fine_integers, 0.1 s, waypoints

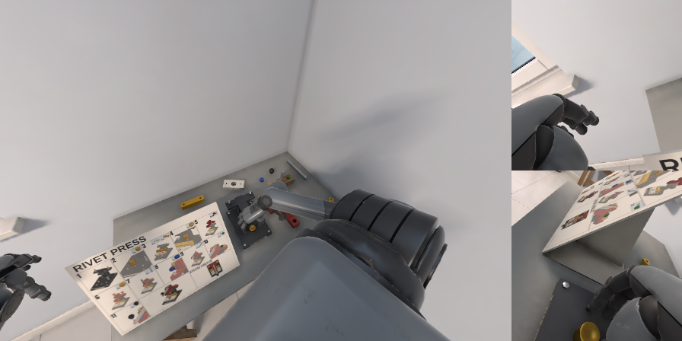R 359 -283 831, -3 -1 -100, 49 87 -2, 49, tips 17 14 124, 27 80 125, 6 80 125, -16 80 121. L 557 267 1057, 1 -1 -100, -98 -18 0, 96, tips 17 13 122, 29 -106 123, 6 -107 125, -18 -107 121. Base. Head -44 47. Camera 107 -56 1548, 49 -48 -73, -70 -71 0
35853,-28268,83122,-7930,-30135,264,4933,1671,1417,12361,2657,8012,12501,560,7988,12493,-1555,8007,12131,55683,26682,105701,24087,-20040,210,9600,1691,1270,12194,2906,-10600,12348,560,-10695,12458,-1799,-10696,12102,0,0,0,-7742,8140

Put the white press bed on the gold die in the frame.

35812,-28248,83884,-7937,-30121,262,6731,1670,244,12353,2714,9054,12494,560,9062,12487,-1616,9079,12124,55691,26673,105722,24087,-20040,209,9600,1686,1263,12196,2906,-10597,12349,560,-10688,12460,-1799,-10704,12098,0,0,0,-7742,8140
